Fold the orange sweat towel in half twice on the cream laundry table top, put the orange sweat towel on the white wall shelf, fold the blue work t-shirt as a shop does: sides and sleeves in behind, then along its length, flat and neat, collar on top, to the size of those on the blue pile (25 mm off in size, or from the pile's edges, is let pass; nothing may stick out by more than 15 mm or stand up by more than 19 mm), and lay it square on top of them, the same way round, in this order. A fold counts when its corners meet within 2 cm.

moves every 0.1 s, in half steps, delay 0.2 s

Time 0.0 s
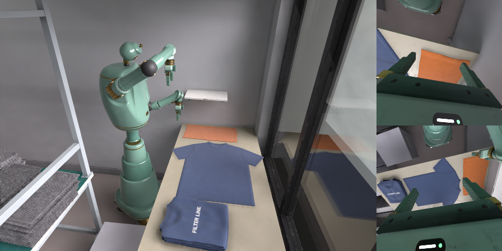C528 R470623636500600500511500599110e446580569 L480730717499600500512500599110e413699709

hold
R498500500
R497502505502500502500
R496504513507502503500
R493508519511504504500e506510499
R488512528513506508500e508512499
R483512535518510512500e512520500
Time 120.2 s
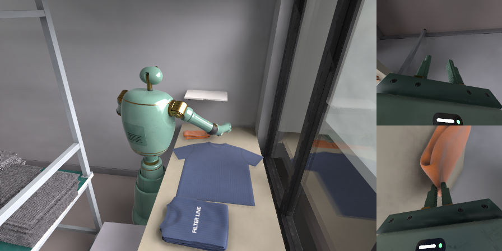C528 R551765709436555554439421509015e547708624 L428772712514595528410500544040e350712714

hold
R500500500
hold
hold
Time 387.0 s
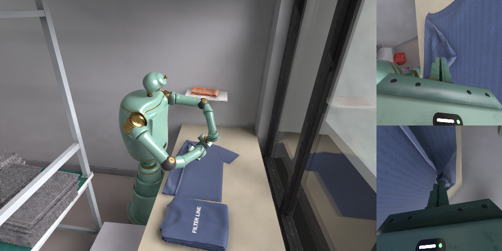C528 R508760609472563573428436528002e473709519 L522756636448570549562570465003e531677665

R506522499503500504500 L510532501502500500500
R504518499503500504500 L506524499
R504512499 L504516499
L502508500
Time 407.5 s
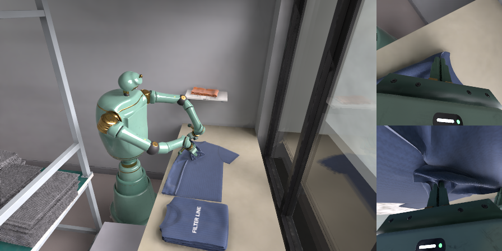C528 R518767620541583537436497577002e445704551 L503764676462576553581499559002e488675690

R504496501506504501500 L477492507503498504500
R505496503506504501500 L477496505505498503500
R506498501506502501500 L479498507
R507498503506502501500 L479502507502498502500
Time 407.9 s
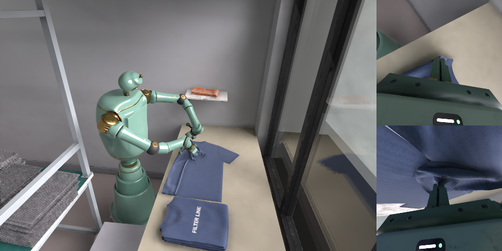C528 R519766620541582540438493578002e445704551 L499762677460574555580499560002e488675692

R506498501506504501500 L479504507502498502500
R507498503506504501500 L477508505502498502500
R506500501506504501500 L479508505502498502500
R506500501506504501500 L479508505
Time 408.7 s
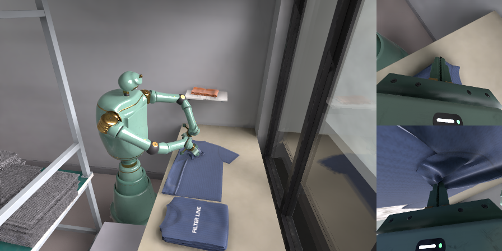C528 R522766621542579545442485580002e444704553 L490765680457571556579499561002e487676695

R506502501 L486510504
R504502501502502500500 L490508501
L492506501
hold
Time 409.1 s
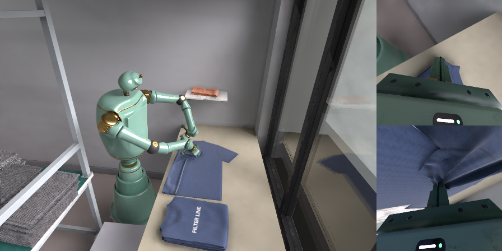C528 R524767622543578546444483581002e444704555 L487767680457570557579499561002e486678695

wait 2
R498500500 L498500502
R496500501 L496500503
R494500503502502502500 L497500505
R493500505 L497500507
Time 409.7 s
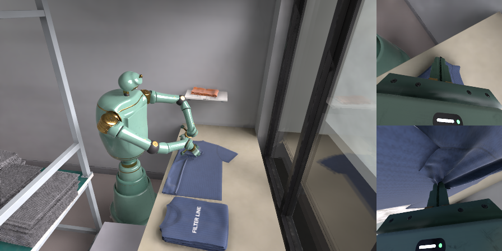C528 R524767622543578546444483581002e444705554 L487768680457570557579499561002e486678695

R491500505502500502500 L495500507
R491502505504500501500 L495500507e493508509
R493502507505500503500 L495502507e492512511
R495504507505500503500 L495504507e493512509
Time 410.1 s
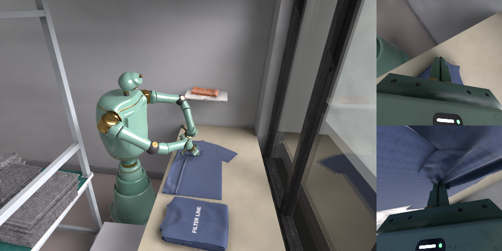C528 R522767623542577548445480581002e444705554 L486768682457570557579499561002e485679696

R495506505 L497506507
R496506503502500502500 L499506504
R498504502502500502500 L498506502
R498502502 L498504502
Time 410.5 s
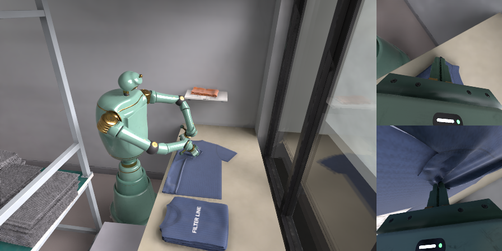C528 R521769624541577550445477580002e443706555 L486769683457570557579500561002e484680698

R498502502
hold
hold
hold
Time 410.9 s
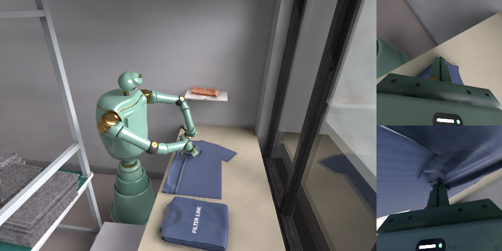C528 R521769625540577550445476580002e443706556 L486770683457570557579500561002e484681698

L500500500
hold
hold
hold
L500500500
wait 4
R500498500500500500510 L498500502500500500510
R500498500500500500504 L496502503500500500505
R498498500500500500496 L495502505
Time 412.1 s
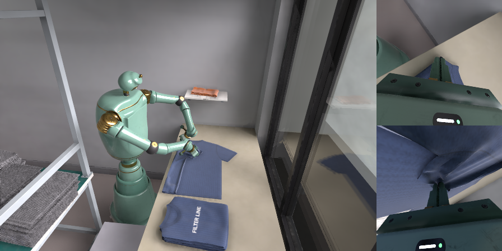C528 R521769625540577550445476580012e443706556 L486769682457570557579500561008e484681697

L496500503
L498500502500500500504
R500498500
R500498500500500500504 L498498500500500500506
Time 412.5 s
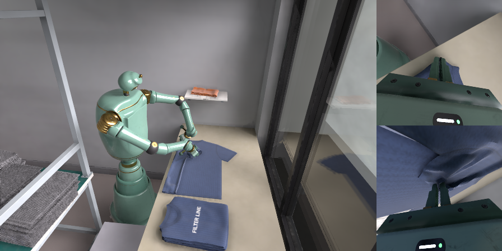C528 R521769625540577550445476580007e443706555 L486770683457570557579500561006e484680698

hold
R498498500500500500503 L500498500500500500503
L500498500
hold
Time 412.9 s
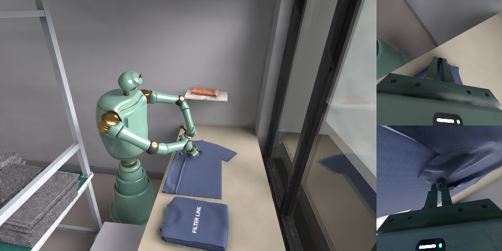C528 R521769625540577550445476580014e443706555 L486769683457570557579500561015e484680698

R500498500 L498498500
hold
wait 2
R495492497 L501492496
R493484493 L505486491
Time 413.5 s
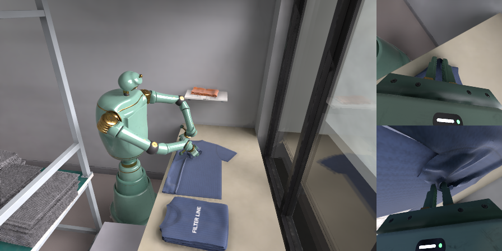C528 R521769625540577550445476580014e443706555 L485769683457570557579500561015e484680698

R492476487 L508480487
R488468486 L512474484
R485466478496500499500 L517470481498500498500
R482468472490500499500 L521468477495502495500
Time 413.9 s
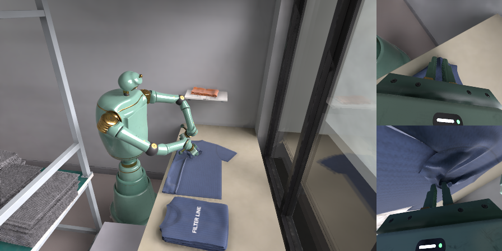C528 R519764622540577550445476580014e443706549 L487765680457570557579500561015e485678697

R477470469486498500500 L525468474493502495500
R477470467484498500500 L527470474493502495500
R476472463484498500500 L528472474493504495500
R476474461486498500500 L532472473493504495500
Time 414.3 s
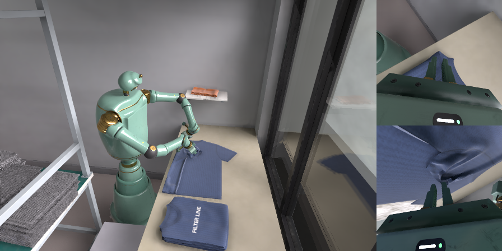C528 R515757616541581543445484582014e443704539 L493758675460574554580499560015e486673696

R474476459486498498500 L534474473493502495500
R474480457486498500500 L535476475493502495500
R474484459486500500500 L533480477493502495500
R476488463488500500500 L529484478493502495500
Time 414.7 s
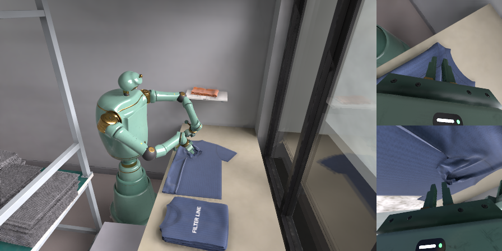C528 R509752607541584535444494582014e442701531 L500753669464578551581500558015e488670693

R482492470490498499500 L524488482495502497500
R487496478494498501500 L517490489497502496500
R494498489 L509494495
hold
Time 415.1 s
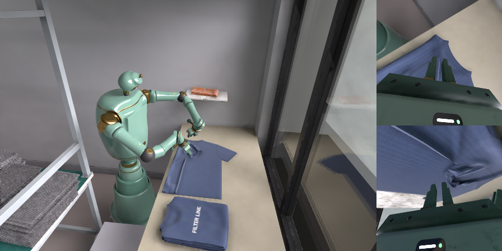C528 R505750600541586529443500582014e441700525 L506750666467581549582499557015e489669691

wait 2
L498500500
B501500500
B504501500
B507502500
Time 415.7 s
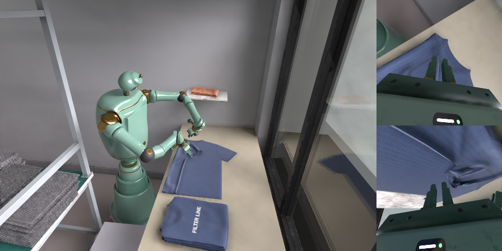C528 R505750600541587529443500582014e441699525 L506750665467581549582499557015e489669691

B510502500
B513502500
B515503500
B517504500
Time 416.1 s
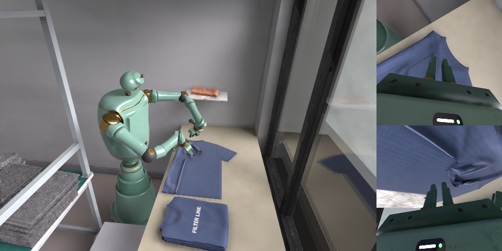C528 R510750599541587529443500582014e445699524 L510750665467581549582499557015e493669691

B519504500
B521505500
B523505500
B524505500
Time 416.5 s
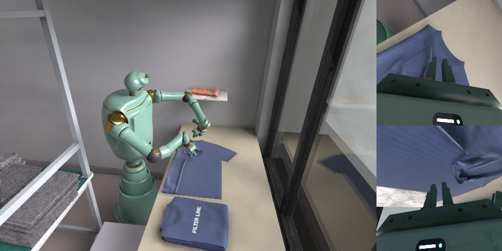C528 R518750599541587529443500582014e454699524 L519750664467581549582499557015e501669690

B525505500
B526506500
B526506500
B526505500
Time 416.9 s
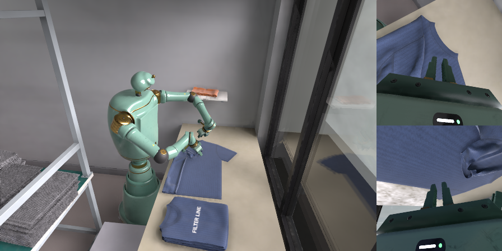C528 R529750598541587529443500582014e465699523 L530750663467581549582499557015e512669689

B526505500
B525505500
B524505500
B522505500
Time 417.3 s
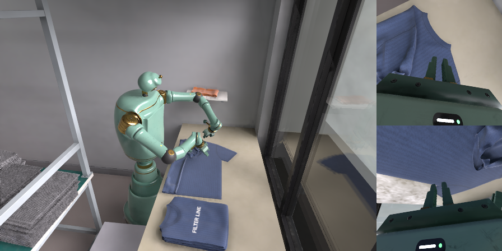C528 R540750596541587529443499582014e476699521 L541750662467581549582499557015e524669688

B521505500
B519504500
B517503500
B514503500
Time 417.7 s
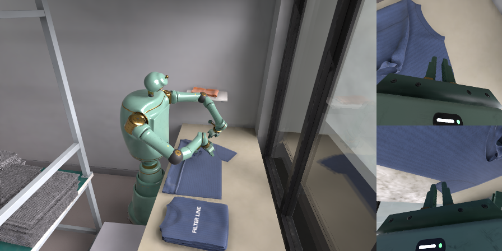C528 R551750596541587529443499582014e485699521 L551750661467581549582499557015e533669687

B512503500
B509502500
B506501500
B503501500
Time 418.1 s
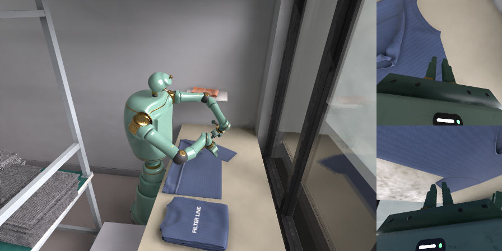C528 R555750595541587529443499582014e491699520 L556750661467581549582499557015e539669687

hold
hold
hold
hold
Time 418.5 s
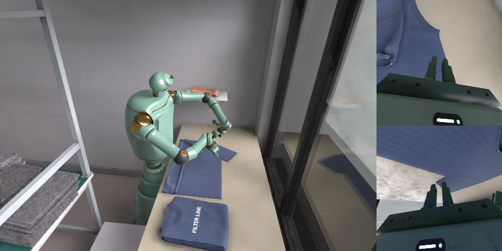C528 R556750596541587529443500582014e492699520 L557750661467581549582499557015e539669687

R498496488 L489500492500496498503
R499494476498500500503 L479500481498492498507
R498492460498500502500 L467502468495486497500
R498492448498500502504 L458504460495480495505
R497492436498498502500 L449506453495476493500
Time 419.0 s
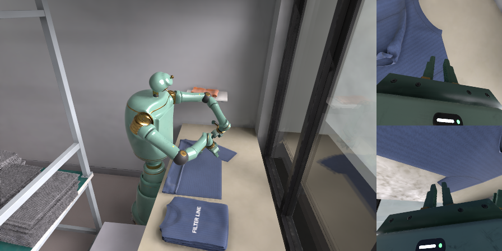C528 R556749590540587528443500582014e490698517 L553751657466582545579499562022e539668687

R495492426499498504505 L444506450493474493505
R495492422497500505500 L446508449493472493500
R495494422496500503500 L449510453493470493505
R495496422497498505500 L451510457491472493500
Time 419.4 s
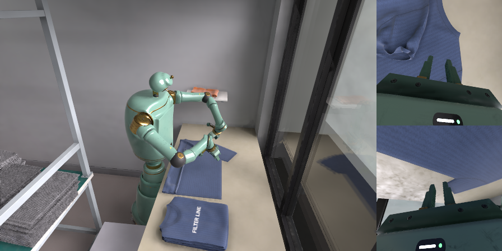C528 R555748577538588527443499582019e486695506 L543752648463586536568498574032e539668687

R494498420497498505503 L456510462491472493505
R494500420 L461512465493472493500
R492500418498500502500 L465512469493474493500
R492500416497500505500 L468512474495482495500
